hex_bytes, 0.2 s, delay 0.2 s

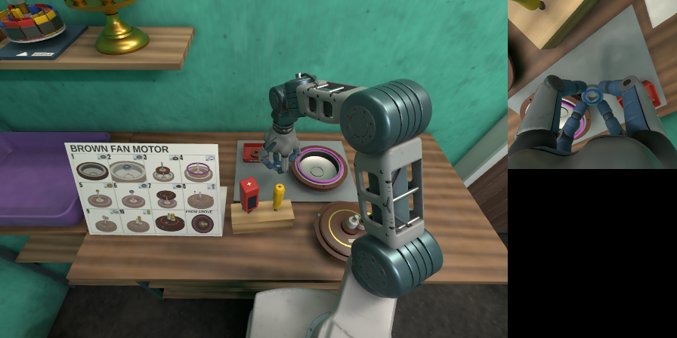R 83 625 531, 0 100 0, -19 0 98, 34, tips 0 -27 157, 27 0 157, 0 26 157, -26 0 157. Base. Head 9 51. Camera 1555, 0 78 63, 100 0 0

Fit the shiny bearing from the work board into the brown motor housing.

5B58277FA800800800E21800800800800800800800800800800800800800800800800800
